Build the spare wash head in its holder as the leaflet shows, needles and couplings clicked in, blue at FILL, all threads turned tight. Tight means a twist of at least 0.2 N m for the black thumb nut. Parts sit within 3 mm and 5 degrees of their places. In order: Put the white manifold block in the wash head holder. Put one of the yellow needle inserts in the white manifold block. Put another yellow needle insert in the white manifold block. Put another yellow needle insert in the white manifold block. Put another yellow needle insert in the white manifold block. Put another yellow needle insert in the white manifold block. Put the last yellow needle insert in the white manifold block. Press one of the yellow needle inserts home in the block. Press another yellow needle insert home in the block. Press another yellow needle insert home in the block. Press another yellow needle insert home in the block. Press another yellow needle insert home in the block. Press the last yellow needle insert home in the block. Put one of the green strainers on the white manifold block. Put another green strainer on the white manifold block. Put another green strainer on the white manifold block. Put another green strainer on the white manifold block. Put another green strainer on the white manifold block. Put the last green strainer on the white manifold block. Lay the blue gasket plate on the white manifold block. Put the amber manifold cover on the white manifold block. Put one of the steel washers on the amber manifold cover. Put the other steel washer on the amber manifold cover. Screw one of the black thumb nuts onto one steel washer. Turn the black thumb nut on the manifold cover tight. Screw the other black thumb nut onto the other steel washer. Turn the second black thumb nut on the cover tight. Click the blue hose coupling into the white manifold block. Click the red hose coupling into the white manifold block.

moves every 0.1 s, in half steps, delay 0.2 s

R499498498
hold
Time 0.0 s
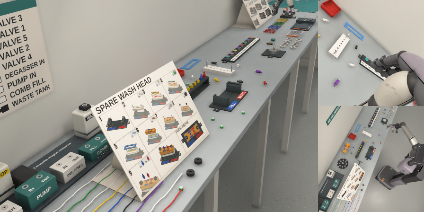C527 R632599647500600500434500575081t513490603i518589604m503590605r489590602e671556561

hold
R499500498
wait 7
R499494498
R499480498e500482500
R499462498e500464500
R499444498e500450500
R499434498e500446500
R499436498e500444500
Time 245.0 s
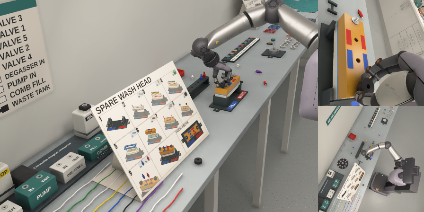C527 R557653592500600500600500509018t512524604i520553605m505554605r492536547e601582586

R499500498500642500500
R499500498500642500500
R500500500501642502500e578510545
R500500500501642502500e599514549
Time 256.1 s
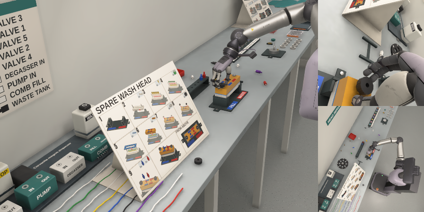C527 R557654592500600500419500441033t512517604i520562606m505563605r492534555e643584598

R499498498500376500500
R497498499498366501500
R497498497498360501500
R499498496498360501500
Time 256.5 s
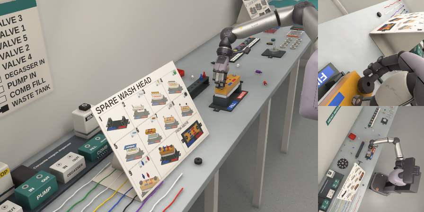C527 R557654592501600501459501409034t512517604i520562606m505563605r492534556e634586599

R499498496497358499500
R499498496499358498500
R499498496499358498500
R499498496500360500500
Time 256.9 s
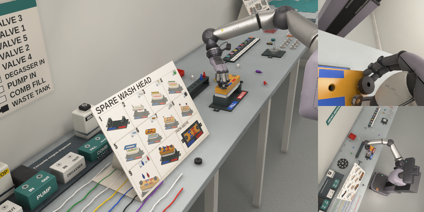C527 R557654592500600500546501411034t512517604i520562606m505563605r492534556e611589594

R499496496500360500500
R498496494500360500500e467468470
R500496496502360499500
R500498496501360497500
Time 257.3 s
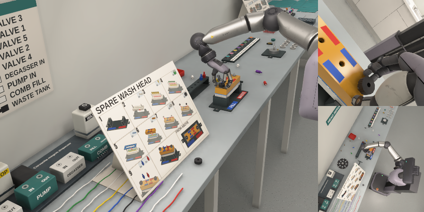C527 R556654592499600500595501470034t512517604i520562606m505563605r492534556e602587589

R500498496501360497500
R500498496499360498500
R500496496500360500500
R500496496500360500500
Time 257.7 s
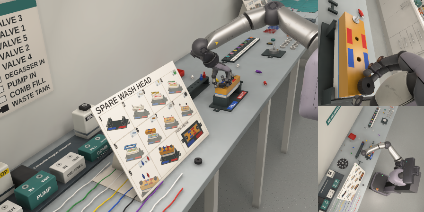C527 R556654592500600500593500537034t512517604i520562606m505563605r492534556e602582587

R500496496500360500500
R502498495502360499500
R502498495502358499500
R502498495500358500500
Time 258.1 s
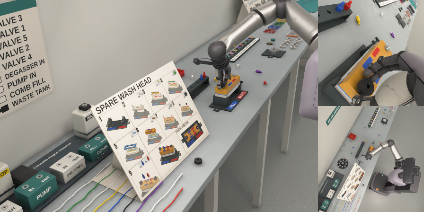C527 R556654592500600500530500596034t512517604i520562606m505563605r492534556e613576590

R502498495500360500500
R502498495500360500500
R500498496503360501500
R500498496503362501500
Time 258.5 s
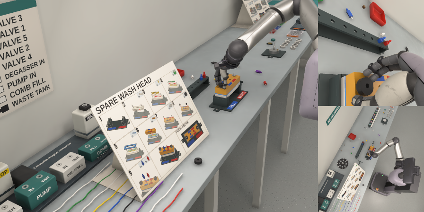C527 R557654592501600499453501588034t512517604i520562606m505563605r492534556e632577595

R500498496501374502500e589534508
R499498498501394502500
R497496499501424504500
R497496499501456504500
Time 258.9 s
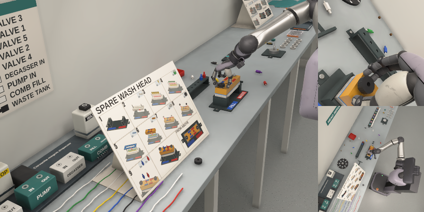C527 R557654591501600499407502535034t512517604i520562606m505563605r492534556e647582597

R497496499
hold
hold
hold
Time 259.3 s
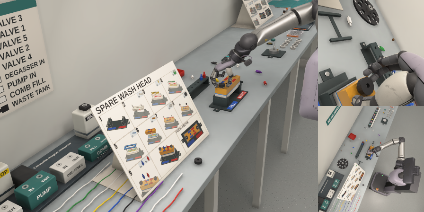C527 R557654591500600500401500517034t512517604i520562606m505563605r492534556e649583597

Rt500504500i500494500m501496500
Rm501495500
Rt500504500i500494500m500495500
Rt500504500i500495500m500495500
Rm500495500
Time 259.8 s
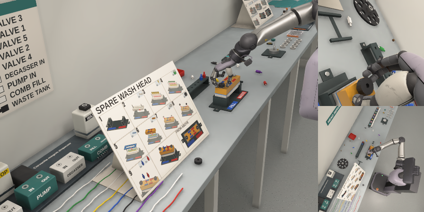C527 R557654591500600500401500517028t512519604i520558606m506560605r492534556e649583597

Rt500503501
Rt500499500i499497499m500499499
Rt501506498i499495498m500497498r500500499
Rt501513496i499492497m499494497r500500497
